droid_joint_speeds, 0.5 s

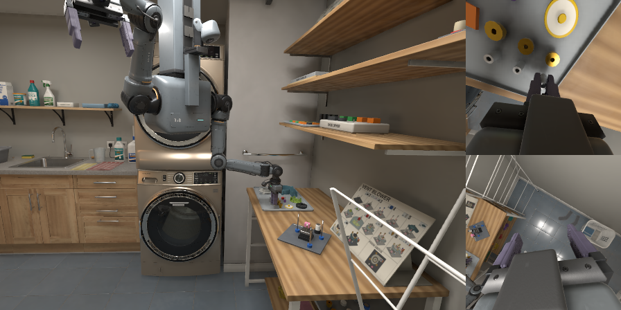R joints 152 -1 114 79 75 40 -165, 508 -500 1645, 43 0 -90, 0 -100 0, 94. L joints -4 -6 50 93 5 -86 9, 259 518 935, 0 0 -100, 90 -43 0, 14. Torso joints 778. Base. Camera 1111 -682 1515, -71 68 -19, 69 72 3

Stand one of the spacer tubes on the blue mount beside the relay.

[0.00, 0.00, 0.00, 0.00, 0.00, 0.00, 0.00, 0.00, 0.07, 0.18, -0.68, 0.07, 0.21, -0.24, 0.43, 0.99, 0.000, 0.000, 0.000, 0.000]
